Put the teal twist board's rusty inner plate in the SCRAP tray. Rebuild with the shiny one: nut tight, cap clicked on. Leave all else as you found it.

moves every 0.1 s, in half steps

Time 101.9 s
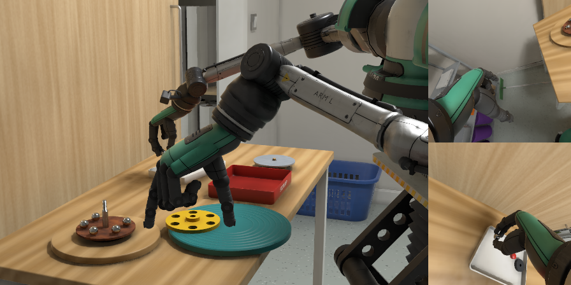C514 R462602636500600500418500557011t515533624i524560625m507558625r490542558l478541552e561525613 L488573433500600500600500505064t515507624i515400625m506456574r490460566l479461560e564538366

R504526517
R500518503500502500500t501506499i500497499m499498499
Rt500504499l501500501
Rm500498500r500499501
hold
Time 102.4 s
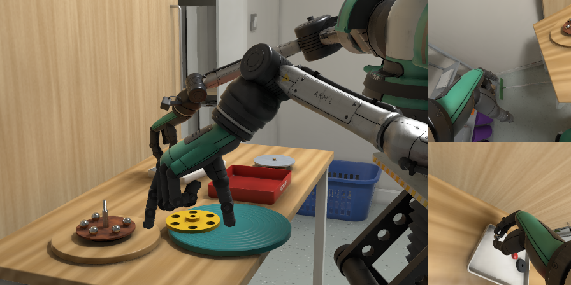C514 R462606637501600500419501558012t514533624i524560625m506558625r490542559l479541553e560526612 L488573433500600500600500505064t515507624i515400625m506456574r490460566l479461560e564538366

Rt501505499
hold
hold
hold
R504520501
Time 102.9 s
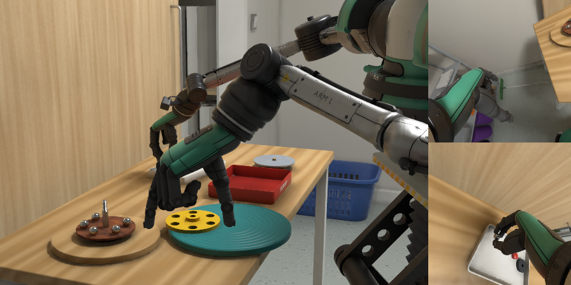C514 R462606637500600500419500558011t515533624i524560625m507558625r490542559l479541553e560526612 L488573433500600500600500505064t515507624i515400625m506456574r490460566l479461560e564538366

R506538502
R504546501
R502538501e487508494
R501526498
R500512500t500504499i499498499
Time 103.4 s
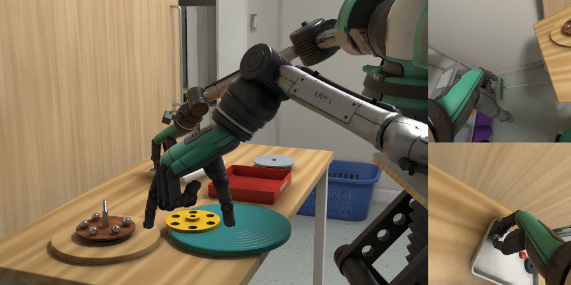C514 R462615637500600500419501558012t515533624i524560625m507558625r490542559l479541553e557529611 L488573433500600500600500505064t515507624i515400625m506456574r490460566l479461560e564538366

R501506498t500501500i500499500m500499500
R502502501t500499500i500501500m500501500
R500502500t500499500i500501500m500502500
Rt500498500i500502500m500502500
Rt500498500i500503500m500503500
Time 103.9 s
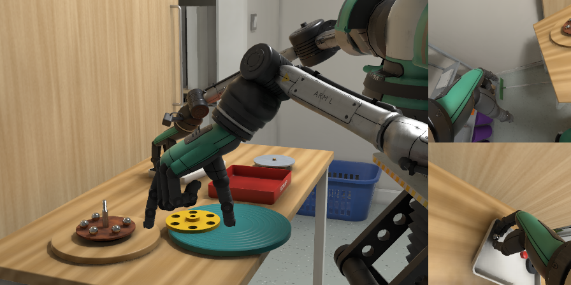C514 R462616637500600500419501558016t514530625i524562625m507560626r490542559l479541553e557529611 L488573433500600500600500505064t515507624i515400625m506456574r490460566l479461560e564538366

Rt500495500i500506500m500507500r500500501l500500501
Ri500504500m500507500r500498503
Rr500498503l500499502
R500484500r500498503
R500462500r500500502l500500502
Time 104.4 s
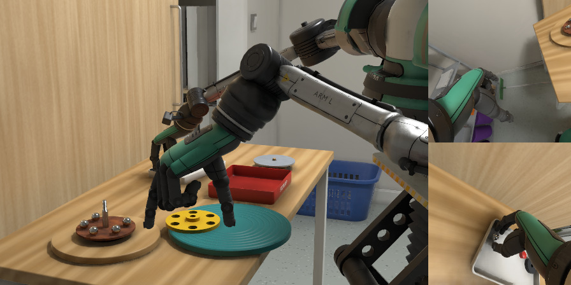C514 R462614637500600500419500558026t514526625i524567625m507568626r491539563l479540555e557529611 L488573433500600500600500505064t515507624i515400625m506456574r490460566l479461560e564538366

R498428499500496500500r500500502l500500502
R497396495500494500500t501500500r500500502
R490388471500494500500l500500502
R482408435500492500500r500501501
R471444400498492499500r500501501l501499502
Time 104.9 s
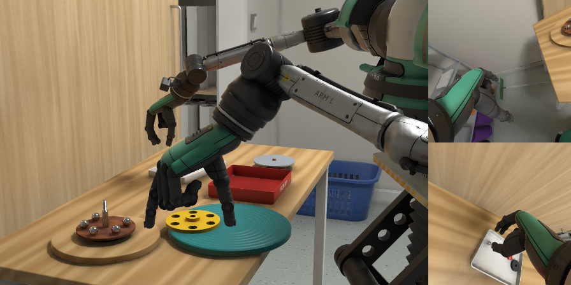C514 R460591628500600501416499554026t515526625i524567625m507568626r491540565l478540558e563522614 L488573433500600500600500505064t515507624i515400625m506456574r490460566l479461560e564538366

R463474383498492499500
R461494373498492499500l500499501
R462500371500492500500
R463500373500494500500e447518479
R463498373500494500500
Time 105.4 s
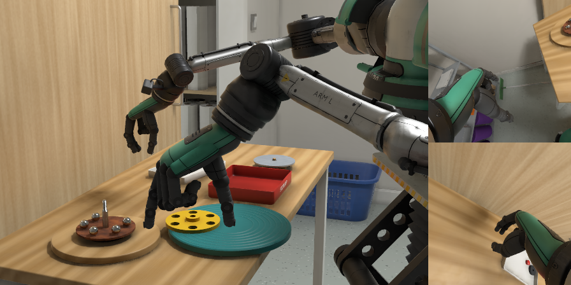C514 R451590596500600500413500549026t515526625i524567625m507568626r491540566l479539560e554525610 L488573433500600500600500505064t515507624i515400625m506456574r490460566l479461560e564538366

R463498373500492500500
R463502373500492500500
R462500374500492500500
R462500374500492500500e432520451
R463500373500492500500e433518443
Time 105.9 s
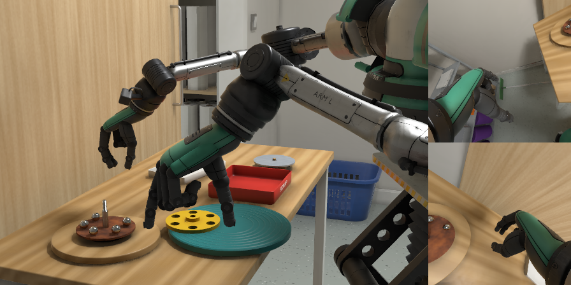C514 R441590564501600500409501543026t515526625i524567625m507568626r491540566l478539560e538531600 L488573433500600500600500505064t515507624i515400625m506456574r490460566l479461560e564538366

R463500373500494500500e432516435
R465514380500494500500
R469540391499492502500
R480558421
R491556461499496502500
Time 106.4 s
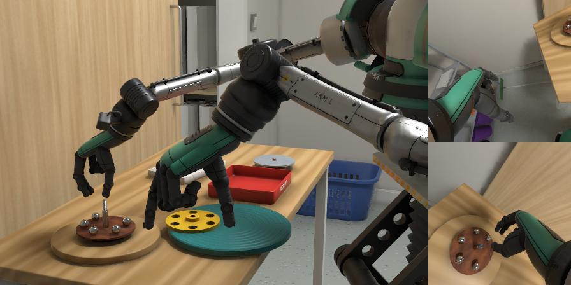C514 R434598538501600500407501538026t515526625i524567625m507568626r491540566l478539560e524538583 L488573433500600500600500505064t515507624i515400625m506456574r490460566l479461560e564538366

R499542492
R502524501502498501500
R502512501
hold
hold
